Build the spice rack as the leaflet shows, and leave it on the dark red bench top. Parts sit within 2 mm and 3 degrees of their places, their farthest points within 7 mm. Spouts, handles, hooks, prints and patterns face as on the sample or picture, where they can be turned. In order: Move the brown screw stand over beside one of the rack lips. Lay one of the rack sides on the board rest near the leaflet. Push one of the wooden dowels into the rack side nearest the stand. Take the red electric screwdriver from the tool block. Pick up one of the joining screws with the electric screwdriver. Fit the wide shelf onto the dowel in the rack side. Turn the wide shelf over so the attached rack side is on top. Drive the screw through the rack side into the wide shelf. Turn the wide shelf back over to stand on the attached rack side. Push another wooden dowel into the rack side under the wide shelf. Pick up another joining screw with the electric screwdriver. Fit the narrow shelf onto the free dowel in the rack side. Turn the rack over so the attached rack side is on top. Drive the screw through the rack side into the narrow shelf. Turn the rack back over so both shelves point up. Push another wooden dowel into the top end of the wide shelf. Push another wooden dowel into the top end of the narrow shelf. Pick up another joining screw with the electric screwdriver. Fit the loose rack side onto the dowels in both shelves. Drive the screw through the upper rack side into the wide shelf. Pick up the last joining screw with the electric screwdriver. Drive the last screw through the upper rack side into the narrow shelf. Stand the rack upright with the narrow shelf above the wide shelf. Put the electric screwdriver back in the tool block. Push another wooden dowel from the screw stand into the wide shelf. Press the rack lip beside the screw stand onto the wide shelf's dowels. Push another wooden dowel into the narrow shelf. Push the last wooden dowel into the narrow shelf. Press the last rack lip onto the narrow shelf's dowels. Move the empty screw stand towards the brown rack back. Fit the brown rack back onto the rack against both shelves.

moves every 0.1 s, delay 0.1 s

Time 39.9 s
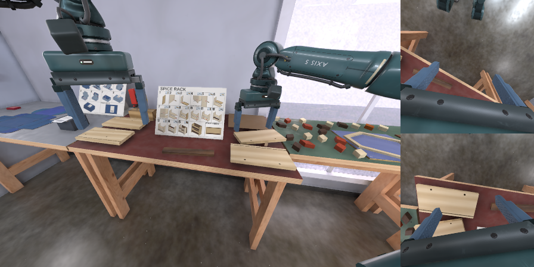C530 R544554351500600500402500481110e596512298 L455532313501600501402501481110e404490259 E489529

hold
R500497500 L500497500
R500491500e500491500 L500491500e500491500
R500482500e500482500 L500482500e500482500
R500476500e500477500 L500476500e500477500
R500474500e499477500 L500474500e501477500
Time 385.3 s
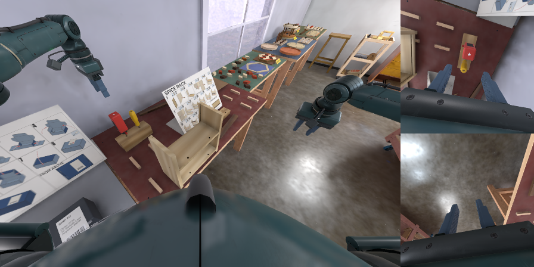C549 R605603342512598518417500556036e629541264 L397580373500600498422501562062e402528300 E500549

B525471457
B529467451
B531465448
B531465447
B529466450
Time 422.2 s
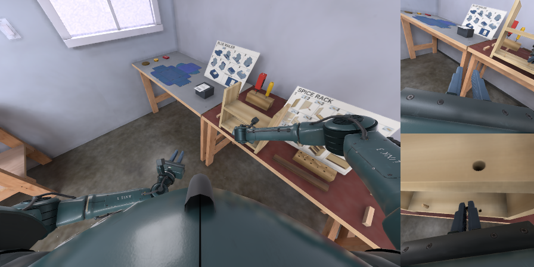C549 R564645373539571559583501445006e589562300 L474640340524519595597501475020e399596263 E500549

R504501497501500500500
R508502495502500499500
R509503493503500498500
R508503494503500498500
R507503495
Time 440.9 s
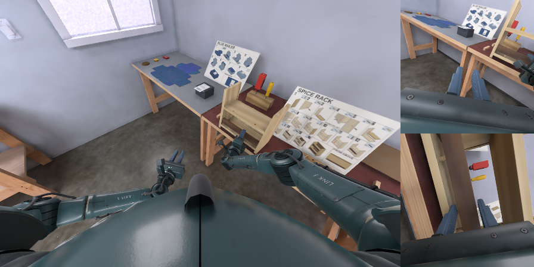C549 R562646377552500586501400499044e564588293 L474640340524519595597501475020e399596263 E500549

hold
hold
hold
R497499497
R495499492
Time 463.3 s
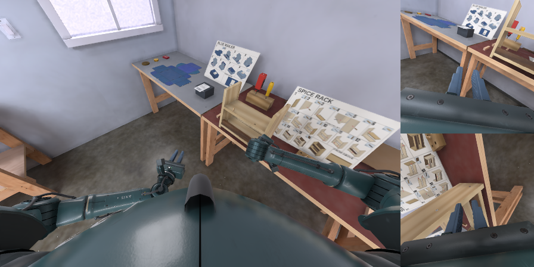C549 R573630339546571553438569462020e609582271 L474640340524519595597501475020e399596263 E500549

R528510481504523517500
R532509491504524517500
R534508500504523516500e515487486
R536506505504523516500
R536505507504523517500
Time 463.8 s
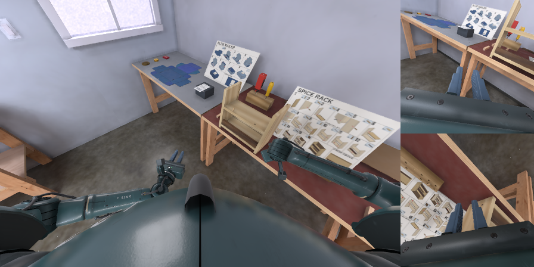C549 R591635334541582539410542504020e620576258 L474640340524519595597501475020e399596263 E500549

R536506507503523516500
R536506507503523514500
R536506508502525513500
R537506507501526512500
R536505507501526511500
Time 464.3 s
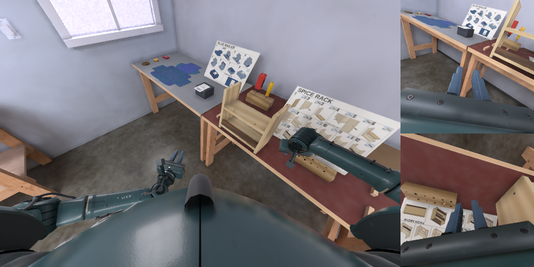C549 R609638337533590528412519544020e622573255 L474640340524519595597501475020e399596263 E500549

R536505507501526510500
R536505507500527509500
R536505507500527509500
R535506508500526510500
R532507507501523509500
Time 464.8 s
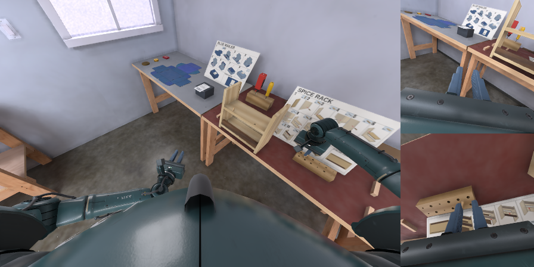C549 R630642342524596513445503584020e619575260 L474640340524519595597501475020e399596263 E500549

R524510505501518507500
R515513503500511504500
R507513501500505501500
R503511500
R500508500
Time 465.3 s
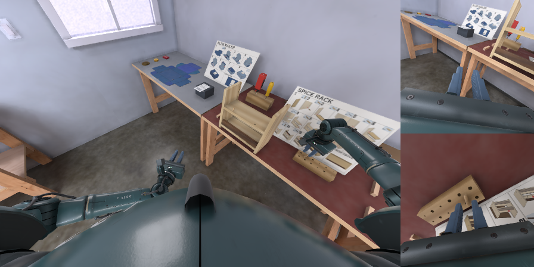C549 R638647343518598509462499593020e616577265 L474640340524519595597501475020e399596263 E500549

hold
R500500500500500500500
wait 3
R500502500500501500500
R500505500
R500507499500501500500
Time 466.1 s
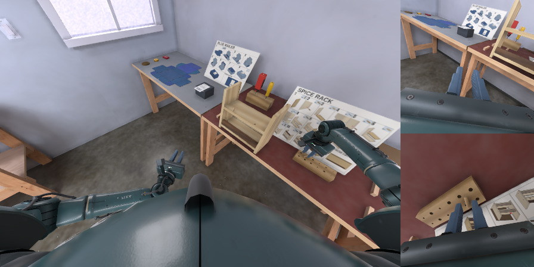C549 R638649343519598509463499593020e615578266 L474640340524519595597501475020e399596263 E500549

R500508499500502500500
R500509499
R500508500
R501507500
R500506500
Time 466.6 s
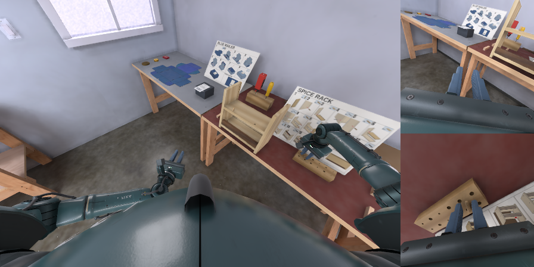C549 R638654343519598508465499594020e613580267 L474640340524519595597501475020e399596263 E500549

R500505500
R500504500
hold
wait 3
R500501500
R501500500
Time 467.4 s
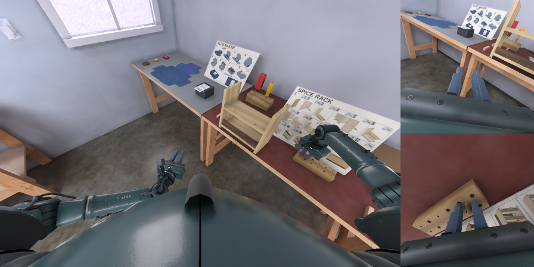C549 R638655343519598509465498594020e613580267 L474640340524519595597501475020e399596263 E500549

hold
hold
R500499500
R500499500500500500480
R500500500
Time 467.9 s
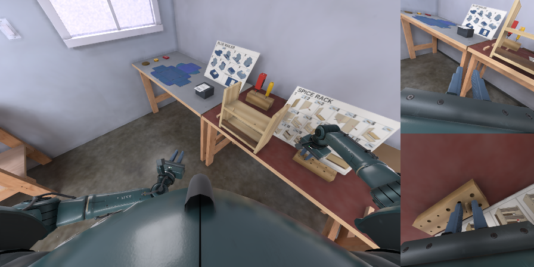C549 R638654343519598509465499594020e613580267 L474640340524519595597501475020e399596263 E500549

hold
hold
hold
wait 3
R500496500
R499491500
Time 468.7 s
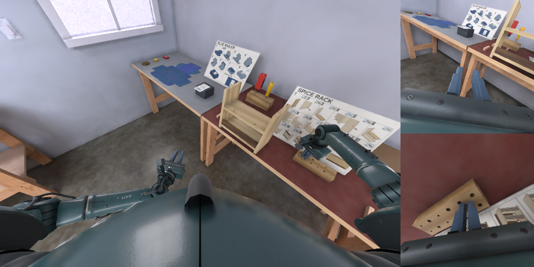C549 R638654343519598509465499594006e613580267 L474640340524519595597501475020e399596263 E500549

R498484500500498499500
R495481499499495498500e510491493
R488482499499488495500e511491491
R480486499498482492500
R474489499498477490500
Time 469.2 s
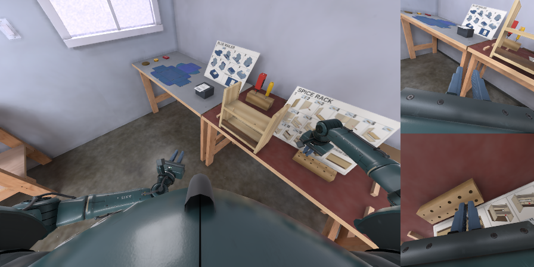C549 R634646343523597510453502588006e617577264 L474640340524519595597501475020e399596263 E500549

R472490499498475490500
R471491499497474489500
R470490500497474489500
R469490500497474489500
R470490499497474489500
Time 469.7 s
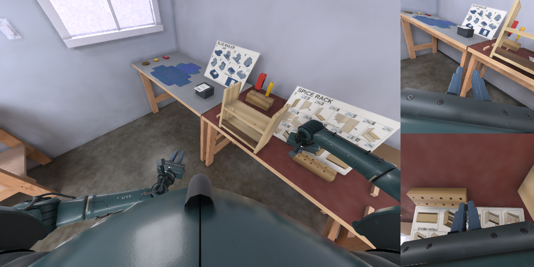C549 R617640342537591521418521553006e620575260 L474640340524519595597501475020e399596263 E500549

R470490499496474488500
R471490499495476486500
R470490500494477485500
R470490500493478485500
R469489499492478484500
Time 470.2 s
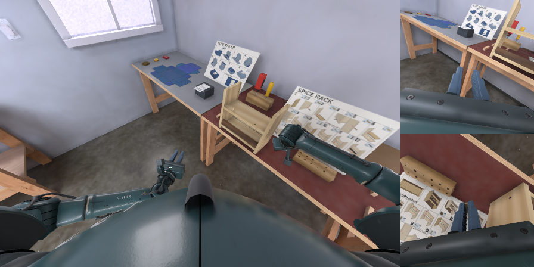C549 R603635342546583531411544514006e619576262 L474640340524519595597501475020e399596263 E500549

R470489499492478484500
R470489500493477484500e491501515
R470490500493478484500e490500516
R469490499492479483500
R470490499490480482500
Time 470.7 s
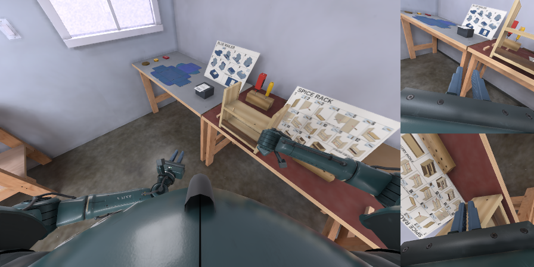C549 R586629341555572542432568472006e613577270 L474640340524519595597501475020e399596263 E500549

R471489499489482481500
R471489501489483481500
R473488507489483480500
R476486513489483480500
R479485518489483480500
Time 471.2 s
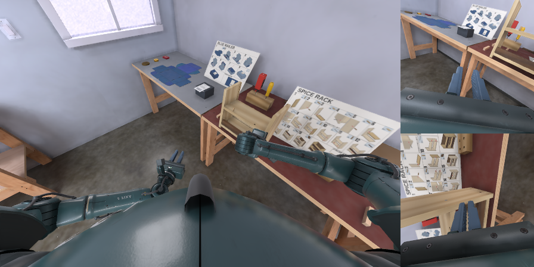C549 R569622344565558549479576438006e601578284 L474640340524519595597501475020e399596263 E500549

R481484522489483480500
R481484523489484480500
R481484523488486479500
R481484523487487478500e474484524
R482484523486489477500
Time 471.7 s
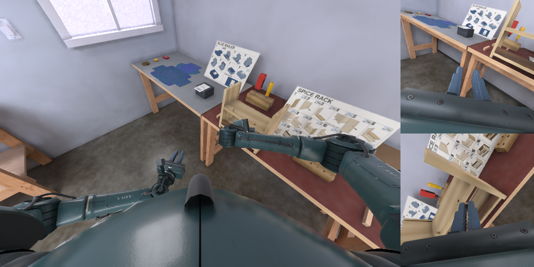C549 R560614355569545556521562424006e591574293 L474640340524519595597501475020e399596263 E500549

R487485523486490477500
R495488522486490477500
R507493522486489477500
R517497522487489478500
R520500520488491480500
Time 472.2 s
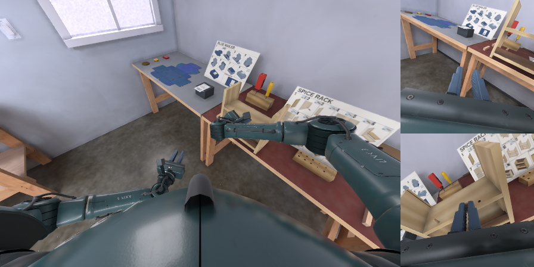C549 R558608367574529561556524421006e580566302 L474640340524519595597501475020e399596263 E500549

R518503517490493484500
R511507510494495490500
R505509504497497495500
R501507501
R500504501500500500500
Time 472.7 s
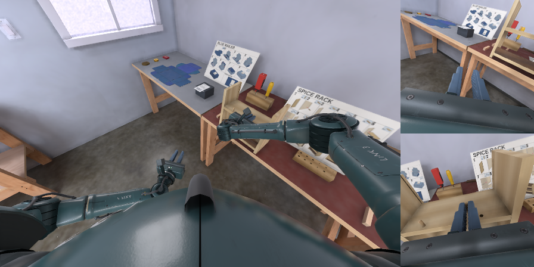C549 R564611373573521565566500425006e581564303 L474640340524519595597501475020e399596263 E500549

hold
hold
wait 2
R501500498
R503501495
R506501493
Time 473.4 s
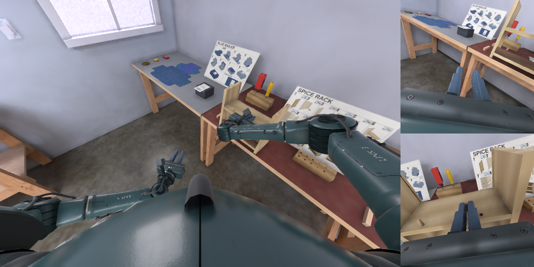C549 R565611372573521565566501425006e582564303 L474640340524519595597501475020e399596263 E500549

R508502491
R508503492
R506504493
R504504496
R502505498
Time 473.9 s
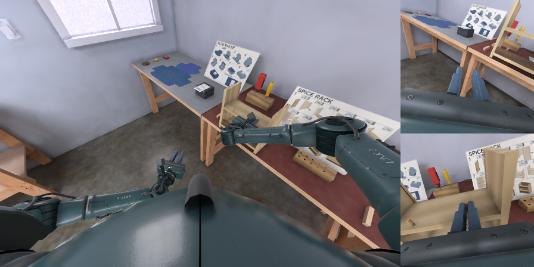C549 R568613369573521565566501425006e585565301 L474640340524519595597501475020e399596263 E500549

R500505500
R499505500
R500505500
R500506500
hold
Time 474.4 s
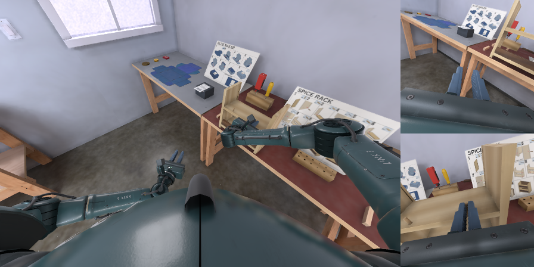C549 R569615369573520565566501425006e585566301 L474640340524519595597501475020e399596263 E500549

R500505500
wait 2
R500506500
R500507500
R500509500
R500512500
R500513500
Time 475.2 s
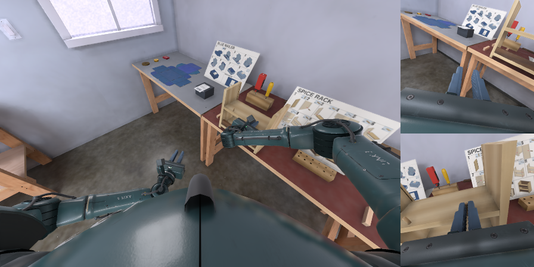C549 R569615369573520565566501425006e585566301 L474640340524519595597501475020e399596264 E500549

R500514500
hold
hold
hold
R499512500
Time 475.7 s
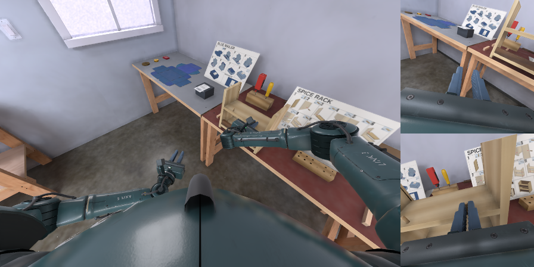C549 R569616369574518565566501425006e584567301 L474640340524519595597501475020e399596264 E500549

hold
hold
R500509500498500502500
R500506500498500501500
R500503500499500501500e499497502
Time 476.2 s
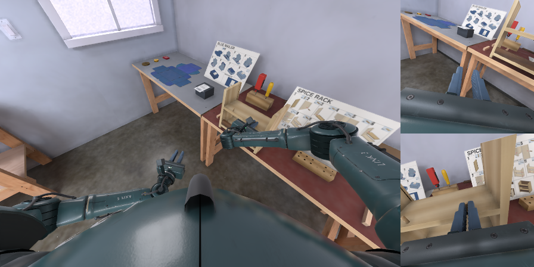C549 R569616369574518565565502424006e583568301 L474640340524519595597501475020e399596264 E500549

R500500500500500500514
hold
hold
hold
R500499500
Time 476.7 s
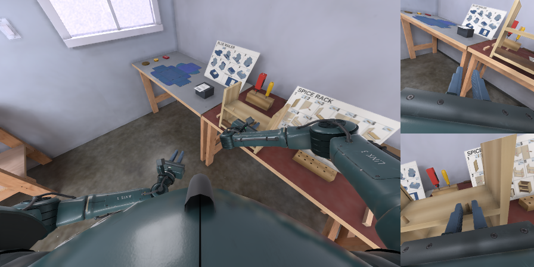C549 R569616369574518565565501424020e583566301 L474640340524519595597501475020e399596263 E500549

R500495501
R501489501
R502478503
R504468505501501501530
R507459509501502502500
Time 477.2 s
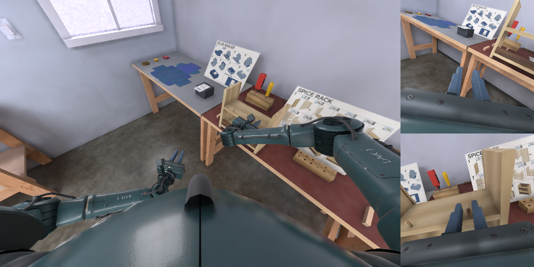C549 R569611369574518565566501424020e585564301 L474640340524519595597501475020e399596263 E500549

R510453512501503502500
R512452512502503502500
R514456508503504503500
R522467497504508506500e516482495
R531481484506512509500e521489490
